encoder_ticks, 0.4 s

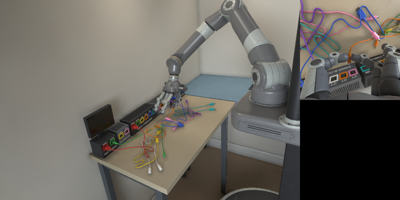R joints 46 47 49 109 -42 47 -78, 586 -9 65, 4 25 -97, 15 96 25, 5, tips 0 -17 157, 30 100 174, 0 12 159, -30 96 175. Torso joints 747. Base. Camera -143 940 653, 63 -67 -40, -76 -64 -13
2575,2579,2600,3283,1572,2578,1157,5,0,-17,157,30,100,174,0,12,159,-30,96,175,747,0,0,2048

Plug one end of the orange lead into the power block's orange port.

2604,2697,2629,3132,1543,2721,878,0,0,-1,147,30,95,176,0,-15,140,-30,94,176,747,0,0,2048
